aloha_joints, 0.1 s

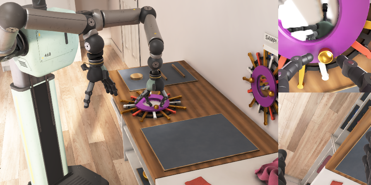R joints 126 20 -115 109 -68 28 87, 479 -74 269, 0 0 -100, 0 100 0, 126, tips 0 -75 145, 23 74 147, 0 74 147, -23 74 147. L joints 92 62 -111 110 -71 -5 -15, 455 340 53, 0 -1 -100, 89 46 0, 38, tips 0 29 145, 23 -103 129, 0 -27 147, -23 -103 129. Torso joints 707. Base. Camera 1490 -1001 939, -59 68 -43, 77 63 -4
[1.609, 1.078, -1.943, 1.927, -1.235, -0.096, -0.269, 0.30, 0.000, 0.029, 0.145, 0.023, -0.103, 0.129, 0.000, -0.027, 0.147, -0.023, -0.103, 0.129, 2.200, 0.354, -2.001, 1.908, -1.194, 0.490, 1.520, 1.00, 0.000, -0.075, 0.145, 0.023, 0.074, 0.147, 0.000, 0.074, 0.147, -0.023, 0.074, 0.147, 0.707, 0.000, 0.000, 0.000]

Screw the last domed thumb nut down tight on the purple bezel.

[1.597, 1.081, -1.925, 1.926, -1.243, -0.098, 0.238, 0.30, 0.000, 0.029, 0.145, 0.023, -0.102, 0.130, 0.000, -0.027, 0.147, -0.023, -0.102, 0.129, 2.202, 0.354, -2.000, 1.907, -1.195, 0.491, 1.519, 1.00, 0.000, -0.075, 0.145, 0.023, 0.074, 0.147, 0.000, 0.074, 0.147, -0.023, 0.074, 0.147, 0.706, 0.000, 0.000, 0.000]
